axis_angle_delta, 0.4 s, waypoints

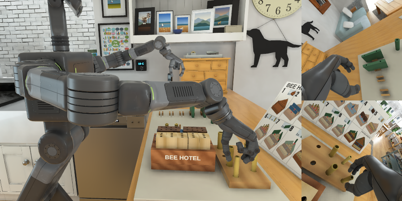R 614 -236 96, -1 0 -100, 100 0 -1, 30, tips 15 25 125, 23 69 126, 6 69 126, -10 40 66, -21 39 60. L 470 498 265, 1 0 -100, -94 -34 0, 44, tips 15 -17 125, 24 -76 126, 6 -76 125, -10 -40 67, -21 -39 60. Base. Camera 408 -805 404, -8 97 -23, 100 7 -2

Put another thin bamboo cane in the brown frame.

right position: 0.1 0.0 -0.2; rotation: -0.05 -1.00 -0.02 0.1; gripper: 2.9; thumb: 0.0 0.0 0.0; index: 0.0 0.0 0.0; middle: 0.0 0.0 0.0; ring: 0.1 0.0 0.0; little: 0.0 0.0 0.0
left position: 0.0 0.0 0.0; gripper: 4.4; thumb: 0.0 0.0 0.0; index: -0.1 -0.1 0.0; middle: 0.0 0.0 0.0; ring: 0.0 0.0 0.0; little: -0.1 0.0 0.0
base: 0.0 0.0 0.0
